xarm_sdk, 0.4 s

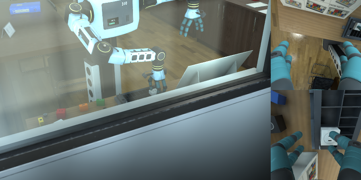R 379 64 78, -1 0 -100, -98 18 1, 57, tips 19 -36 131, 19 36 131, -19 37 131, -19 -37 131. L 322 361 337, 0 0 -100, 0 -100 0, 112, tips 19 66 131, 19 -66 131, -19 -66 131, -19 66 131. Base. Camera 1538 -896 966, -71 49 -51, 59 81 -3
right.set_servo_cartesian([378.9, 63.8, 77.5, 179.7, -0.2, -100.4])
right.set_gripper_position(430)
right.move_thumb(18.6, -36.3, 131.3)
right.move_index(18.6, 36.4, 131.1)
right.move_middle(-18.6, 36.6, 130.9)
right.move_ring(-18.6, -36.6, 131.4)
left.set_servo_cartesian([322.4, 361.1, 337.0, 179.8, 0.0, -0.1])
left.set_gripper_position(850)
left.move_thumb(18.6, 66.1, 131.0)
left.move_index(18.6, -66.1, 131.1)
left.move_middle(-18.6, -66.1, 131.0)
left.move_ring(-18.6, 66.1, 131.0)
base.move(0.0, 0.0, 0.0)

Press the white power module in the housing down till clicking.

right.set_servo_cartesian([379.7, 63.2, 58.0, 179.9, -0.1, -100.4])
right.move_thumb(18.6, -36.2, 131.3)
right.move_middle(-18.6, 36.4, 131.0)
right.move_ring(-18.6, -36.6, 131.0)
left.set_servo_cartesian([321.4, 360.8, 337.4, 179.9, 0.0, -0.1])
base.move(0.1, 0.0, 0.0)
